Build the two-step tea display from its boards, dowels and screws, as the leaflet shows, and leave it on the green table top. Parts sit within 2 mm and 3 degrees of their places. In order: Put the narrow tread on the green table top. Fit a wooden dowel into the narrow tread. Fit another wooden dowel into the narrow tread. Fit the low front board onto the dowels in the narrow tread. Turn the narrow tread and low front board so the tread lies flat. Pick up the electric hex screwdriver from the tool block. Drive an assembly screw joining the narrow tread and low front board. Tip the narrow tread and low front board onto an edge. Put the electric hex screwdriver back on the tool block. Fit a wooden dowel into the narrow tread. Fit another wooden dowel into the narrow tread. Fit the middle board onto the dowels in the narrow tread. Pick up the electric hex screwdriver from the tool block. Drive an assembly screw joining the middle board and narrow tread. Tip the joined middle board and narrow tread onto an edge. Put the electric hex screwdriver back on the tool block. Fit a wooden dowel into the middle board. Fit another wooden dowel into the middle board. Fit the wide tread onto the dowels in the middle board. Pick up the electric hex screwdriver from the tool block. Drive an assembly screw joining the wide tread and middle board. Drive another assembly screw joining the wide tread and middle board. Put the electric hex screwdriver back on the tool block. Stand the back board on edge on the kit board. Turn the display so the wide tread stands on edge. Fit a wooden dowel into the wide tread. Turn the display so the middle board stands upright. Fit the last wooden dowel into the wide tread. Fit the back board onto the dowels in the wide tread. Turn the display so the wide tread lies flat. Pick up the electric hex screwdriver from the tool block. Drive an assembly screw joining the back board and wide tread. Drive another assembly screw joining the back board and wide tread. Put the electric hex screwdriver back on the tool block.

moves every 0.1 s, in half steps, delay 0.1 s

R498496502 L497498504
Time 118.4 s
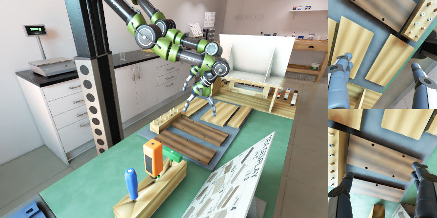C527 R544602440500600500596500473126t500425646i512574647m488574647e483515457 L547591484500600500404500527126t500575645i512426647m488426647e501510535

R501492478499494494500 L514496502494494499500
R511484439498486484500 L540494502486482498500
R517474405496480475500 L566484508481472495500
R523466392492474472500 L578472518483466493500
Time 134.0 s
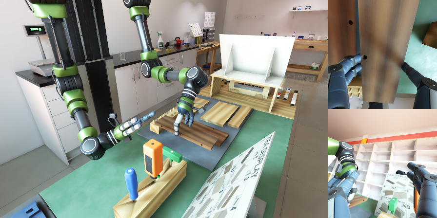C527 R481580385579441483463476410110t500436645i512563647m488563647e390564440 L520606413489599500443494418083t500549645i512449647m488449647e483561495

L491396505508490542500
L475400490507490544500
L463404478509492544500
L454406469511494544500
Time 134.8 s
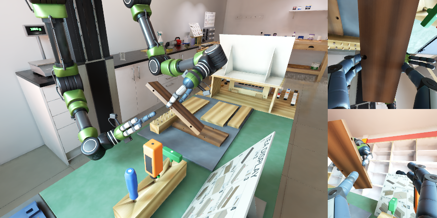C527 R482580385579441483463477410110t500436645i512563647m488563647e391564440 L508572405440579508459478411083t500549645i512449647m488449647e495553482

L420438425513502534500
L417450419512502530500
L419462419510504526500
L444476443505502517500
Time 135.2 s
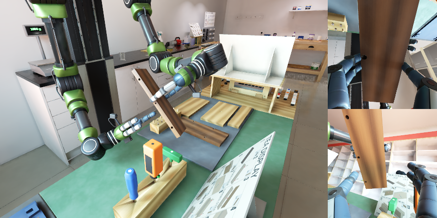C527 R482580385579441483463477410110t500436645i512563647m488563647e391564440 L493561391425564515462477410083t500549645i512449647m488449647e496547471

L474488474503500509500
hold
L501498504
hold
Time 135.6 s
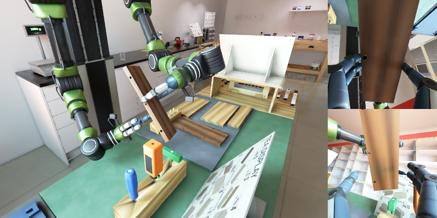C527 R482580385579441483463477410110t500436645i512563647m488563647e391564440 L488559386421559517463477410083t500549645i512449647m488449647e495544466

hold
hold
R522482491500498502500
R545464485
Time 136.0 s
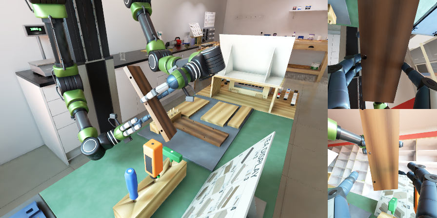C527 R482580385579441483463477410110t500436645i512563647m488563647e391564440 L488559386421559517463477410083t500549645i512449647m488449647e495544466

R555454482500498502500
R548460489
R531476495
hold
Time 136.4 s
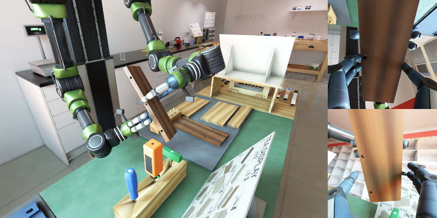C527 R491572381580442484465476410110t500436645i512563647m488563647e392565436 L489559386421559517463477410083t500549645i512449647m488449647e495544466

R502496502
Rt500505500i500496500m500496500
Rt500513500i500488500m500488500
Ri500488500m500488500
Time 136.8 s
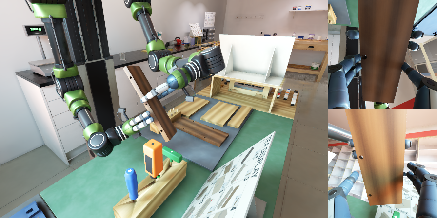C527 R492572381580442484465476410105t500439645i512561647m488561647e392565436 L488559386421559517463477410083t500549645i512449647m488449647e495544466

Rt500511500i500488500m500488500
Ri500495500m500495500
Rt500525498i500482500m500482500
Rt500543491i500468497m500468497
Rt500551486i500460494m500460494
Rt500548487
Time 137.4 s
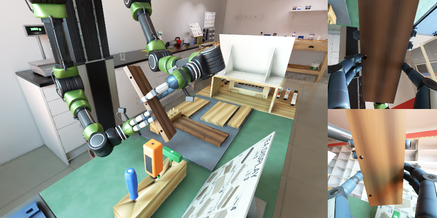C527 R492572381580442484465476410084t500450645i512551646m488551646e392565436 L488559386421559517463477410083t500549645i512449647m488450647e495544466

Ri500459493m500460493
Rt500544489i500462494m500462494
Rt500542490i500464495m500464495
Rt500540492i500466496m500466496
Rt500539492i500467496m500467496
Rt500538492m500468496
Ri500468496
hold
Rt500537493
L499498504t500468495i500527497m500527497
Lt500489500i500509500m500509500
Ri500469497m500469497 Lt500501500i500499500m500499500
Lt500502500i500498500m500498500
Lt500502500i500497500m500497500
Lt500503500i500496500m500496500
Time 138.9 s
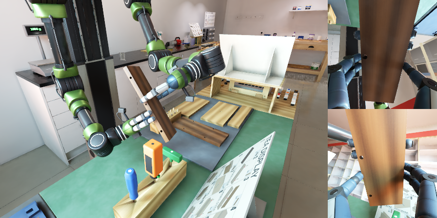C527 R492572381580442484464476410083t500451645i512551646m488551646e392565436 L488559386421559517463477410089t500553645i512447647m488447647e495544466

Lt500511500i500490500m500490500
Li500493500m500493500
Lt500506501
hold
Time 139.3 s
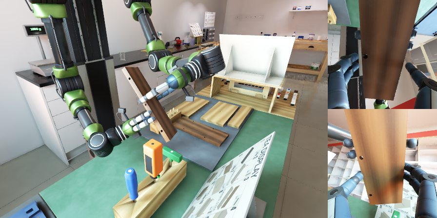C527 R492572381580442484464476410083t500451645i512551646m488551646e392565436 L488559386421559517463477410106t500562645i512439647m488439647e495544466

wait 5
L500498502
L504494501
L527476496
L551462496500500498500
L556472515502494490500
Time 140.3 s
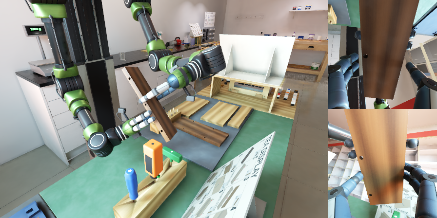C527 R492572381580442484464476410083t500451645i512551646m488551646e392565436 L490558386421559517463477410106t500563646i512439647m488439647e496543465

L544502541503488482500
L520536568502482472500
L501556583503478468500
L490566590505476466500
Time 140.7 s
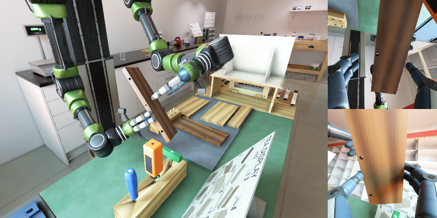C527 R492572381580442484465476410083t500451645i512551646m488551646e392565436 L499557390426566513467482407106t500563646i512439647m488439647e498545469

R498496502502500502500 L488568591505476466500t500497500i500504500m500504500
R490486498508502513500 L490570590505478466500t500489500i500511500m500511500
R483474493516502527500 L488574589507478467500i500511500m500512500
R484470496521506536500t500537493i500473497m500467496 L486576591507478467500t500487500i500511500m500511500
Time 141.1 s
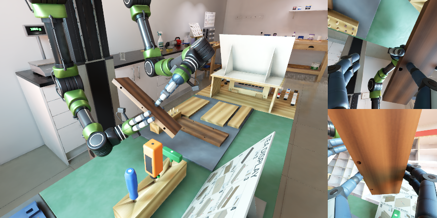C527 R491572381582446482465477409078t500452644i512542646m488552646e390564440 L497571408443582503480490402096t500560645i512446647m488446647e484559491

R490472498523508536500t500531496i500485499m500473499 L488580593509478465500t500486501i500511500m500512500
R499486506527510536500t500524498i500491499m500479499 L488580591509476465500t500487500i500512500m500512500
R506496511527510536500t500517500i500496500m500484500 L489574587507476465500t500488500i500512500m500512500
R514500514525510536500t500511500i500499500m500488500 L491572588505476464500t500488500i500512500m500512500
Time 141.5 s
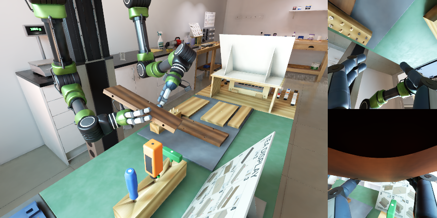C527 R490569381590466473466481408078t500451644i512541646m488552646e385563447 L496583422458591500492496400072t500547646i512457647m488458647e474564505

R517502519525510536500t500508501i500501501m500490501 L489572585505478464500t500488500i500512500m500512500
R519502523525508536500t500507501m500491501 L489572587505478464500t500488500i500512500m500512500
R518502527524508538500t500508501i500498500m500490501 L487572587505478464500t500488500i500513500m500512500
R520502529523508538500t500514499i500492499m500485500 L488572589505476464500t500488500i500513500m500513500
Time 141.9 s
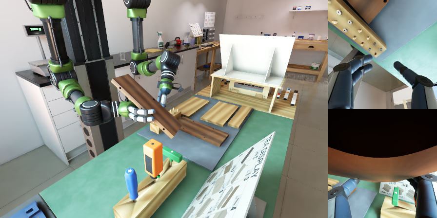C527 R493570383593493465464488408081t500451645i512544647m488553646e379561452 L495597437479598498506500400043t500532646i512472647m488472647e460564526

R519504533523506538500t500523498i500485499m500478500 L489568583505478468500t500488500i500506500m500506500
R521504538523506538500t500530496i500481498m500472499 L493548558503486478500t500495500i500506500m500506500
R519504537523506538500t500526497i500485499m500475499 Lt500495500
R518506539523504538500t500521498i500491500m500479500 L499506506501498496500t500496499i500505499m500505499
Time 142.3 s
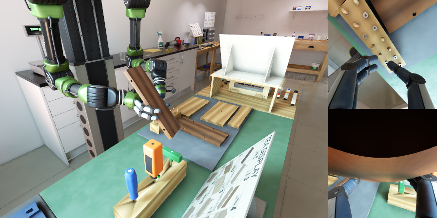C527 R497572390589524461462493408078t500452645i512541646m488553646e374560448 L493609452499600500519500402018t500519646i512483647m488483647e450559546

R516508541522504540500t500517499i500494500m500483500 Lt500486494i500512495m500512495
R511512544524504540500t500514499i500496500m500485500 Lt500499500i500501500m500500499
R507514548524504540500t500513500i500496500m500486501 Li500497501m500497501
R501518547524502538500
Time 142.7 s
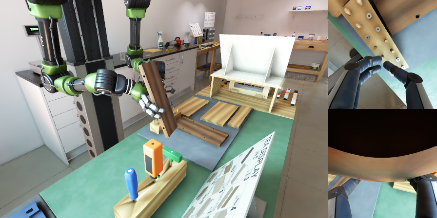C527 R500574396581547464461496408079t500452645i512542647m488553646e374561444 L494610453500600500520500402002t500510643i512491645m488491644e450559546

R493524545524502538500t500514499i500494500m500484500 Lt500502501
R482536538524504538500t500518499i500491500m500481500
R475546531525506536500t500520498i500489499m500479499
R465558517527508536500m500480500
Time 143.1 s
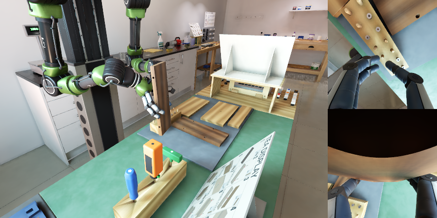C527 R499579404566569471459500409079t500452645i512543647m488553646e379563438 L494610453500600500520500402012t500515645i512486646m488486646e450559546

R457570504527508536500t500519499i500491500m500481500
R453578489525510536500t500516499i500493500m500483500
R451586476525510536500t500515499i500495500m500484500
R453590464523512536500t500514499
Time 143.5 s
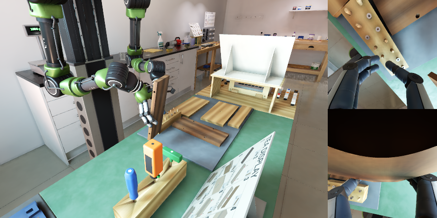C527 R492592406547586481454505411079t500452645i512542647m488553646e382563438 L494610453500600500520500402013t500515645i512486646m488486646e450559546

R458592455523512538500
R465590450518514539500
R470588447518514539500
R472588447516514539500
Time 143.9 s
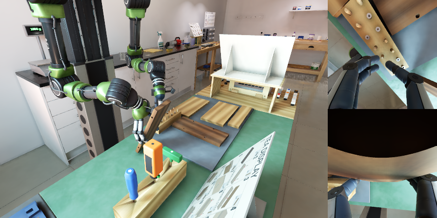C527 R483609398524597491446506416079t500451645i512542647m488553646e389564436 L494610453500600500520500402013t500515645i512486646m488486646e450559546

R475582450515514537500t500516499i500491499m500485500
R483554465508510526500t500512499m500492500
R491526482t500494501i500504500m500503500
R497508495499502504500t500485501i500511501m500509500
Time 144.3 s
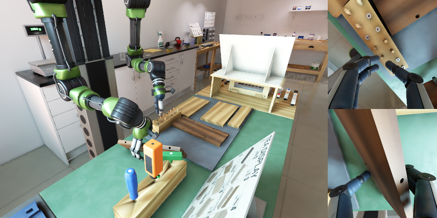C527 R479624390502600500439501421053t500466644i512535646m488537646e399565429 L494610453500600500520500402013t500515645i512486646m488486646e450559546

Rt500484501 L498498502
Rt500492500
Rt500499500
hold
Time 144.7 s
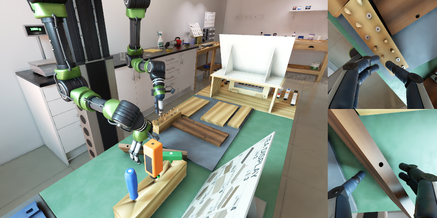C527 R478625389500600500438500422077t500451646i512545647m488545646e399565428 L494610453500600500520500402013t500515645i512486646m488486646e450559546

hold
hold
hold
hold
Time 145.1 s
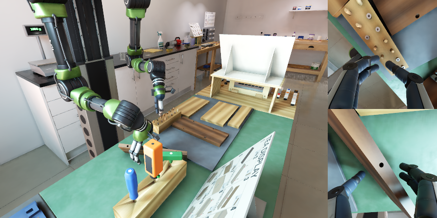C527 R478625389500600500438500422076t500452646i512546647m488545646e399565428 L494610452500600500520500402013t500515645i512486646m488486646e450559546

hold
R502496498506494487500t500505500i500495500m500495500
R505492497512490474500t500512500i500488500m500488500
R507488495515486466500t500512500m500488500
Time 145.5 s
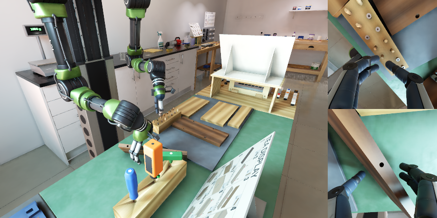C527 R479625389502600501439502421074t500453646i512545647m488545646e399565429 L494610453500600500520500402013t500515645i512486646m488486646e450559546

R509488493516484464500t500512500i500488500m500488500
R509488493514484462500t500505500i500497500m500497500
R509488493516484462500t500512497i500490498m500491498
R511488494516486462500t500503500i500496500m500497500
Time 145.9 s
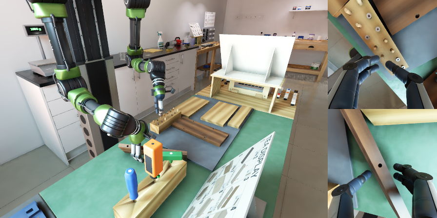C527 R481623388524596511449522417048t500467646i512532647m488532646e399565429 L494610453500600500520500402013t500515645i512486646m488486646e450559546

R511490494516486462500t500504500i500495500m500496500
R511490494516486464500t500510498i500492499m500492499
R509490493516484464500t500527489i500479493m500479494
R511488494514484464500t500504500i500496500m500497500
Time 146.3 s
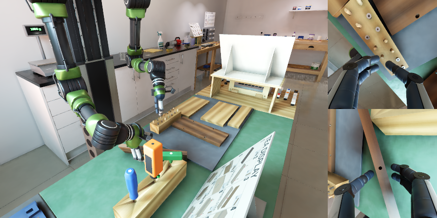C527 R484621387546585525466543416028t500478644i512523646m488524645e401565425 L494610453500600500520500402013t500515645i512486646m488486646e450559546

R509490495514486464500t500490504i500507502m500506502
R507492495510490475500t500483505i500512503m500510503
Rt500490502i500507501
Rt500497500m500502500
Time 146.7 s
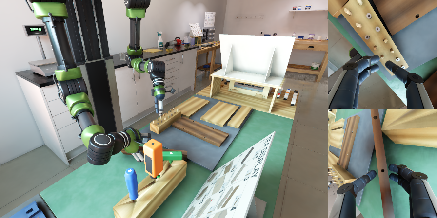C527 R486619386559573535482554418032t500475645i512524646m488524646e403564421 L494610452500600500520500402013t500515645i512486646m488486646e450559546

R499500504500500500500t500505500i500496500m500496500
Rt500505500m500495500
Rt500505500i500496500
Rt500505500i500496500m500495500
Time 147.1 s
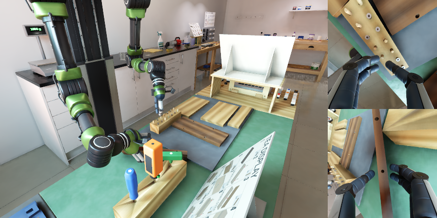C527 R486619386559572536483555418031t500475645i512524646m488523646e404564420 L494610453500600500520500402013t500515645i512486646m488486646e450559546

Rt500505500i500496500m500495500
Rt500505500i500496500m500495500
Rt500505500i500496500m500495500
Rt500505500i500496500m500499500
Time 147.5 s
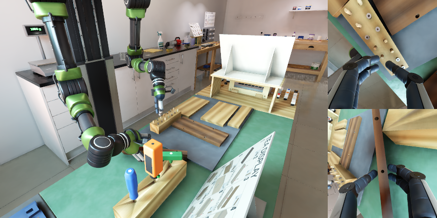C527 R486619386559572536483555418021t500481645i512519646m488518647e404564420 L494610452500600500520500402013t500515645i512486646m488486646e450559546

Rt500505500i500496500m500501500
Rt500505500i500496500m500501500
Rt500505500i500501500
Rt500507497i500494498m500494498
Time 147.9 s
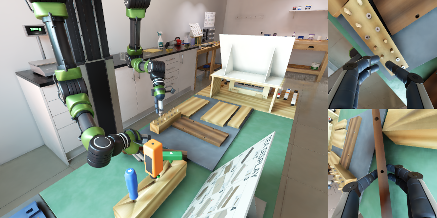C527 R486619386559572536483555418014t500487646i512516647m488518647e404564420 L494610452500600500520500402013t500515645i512486646m488486646e450559546

Rt500522487i500480491m500480492
Rt500535474i500468483m500469484
Rt500537471i500465480m500466481
Rt500536473
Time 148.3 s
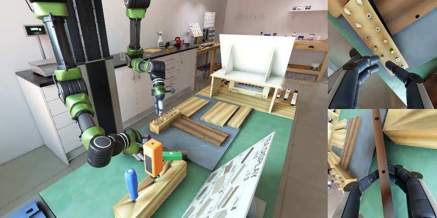C527 R486619386559572536483555418008t500490644i512516646m488516646e404564420 L494610452500600500520500402013t500515645i512486646m488486646e450559546

Rt500534474
hold
hold
hold
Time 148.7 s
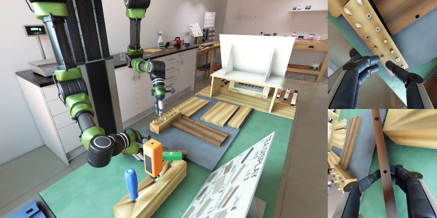C527 R486619386559572536483555418008t500491643i512516646m488516646e404564420 L494610452500600500520500402013t500515645i512486646m488486646e450559546

hold
hold
hold
hold
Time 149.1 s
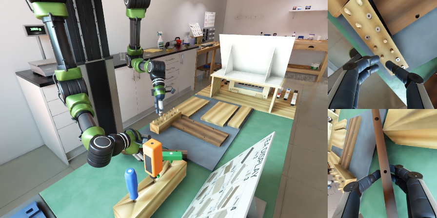C527 R486619386559572536483555418008t500491643i512516646m488516646e404564420 L494610452500600500520500402013t500515645i512486646m488486646e450559546

hold
hold
R498498500
hold
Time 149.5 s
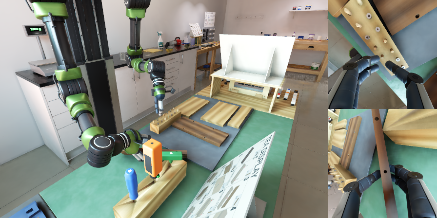C527 R486619386559572536483555418008t500491643i512516646m488516646e404564420 L494610452500600500520500402013t500515645i512486646m488486646e450559546

Rt500534475i500464479
hold
hold
hold
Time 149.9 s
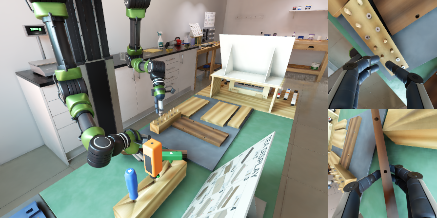C527 R486619386559572536483555418008t500491643i512516646m488516646e404564420 L494610452500600500520500402013t500515645i512486646m488486646e450559546

hold
hold
hold
hold
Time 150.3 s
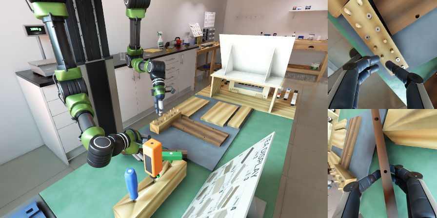C527 R486619386559572536483555418008t500491643i512516646m488516646e404564420 L494610452500600500520500402013t500515645i512486646m488486646e450559546

Rt500533476m500466481
R497486506 L498480502
R494466511 L498446502
R495448519 L500422498494506499500t500509500i500491500m500491500
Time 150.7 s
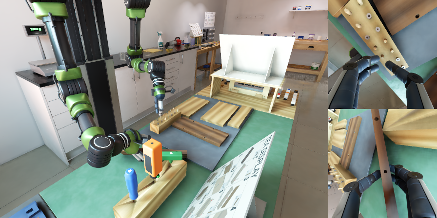C527 R486619386559572536483555418008t500491643i512516646m488516646e404564421 L494609452500600500520500402013t500515645i512486646m488486646e450559546

R494438523 L505422493484512502500t500517500i500483500m500483500
R501442533505504497500 L510438485475520502500t500524500i500476500m500476500
R511446544513508492500 L516454474469524501500t500526500i500473500m500473500
R524458556522512489500 L522468465467526501500t500527500i500472500m500472500
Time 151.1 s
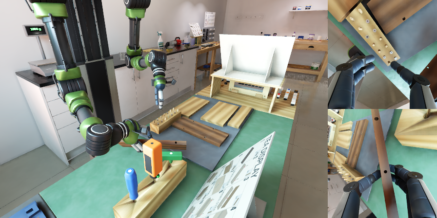C527 R485609390560572536483555418008t500491643i512516646m488516646e400565425 L494596451499600492514492401043t500531646i512471647m488471647e448559545

R533464564526516488500 L525476457467526501500t500525500i500475500m500474500
R537470564530518488500 L530482452467524503500
R537474564532518491500 L533488446465524503500
R529478551526514492500 L535492441465524503500
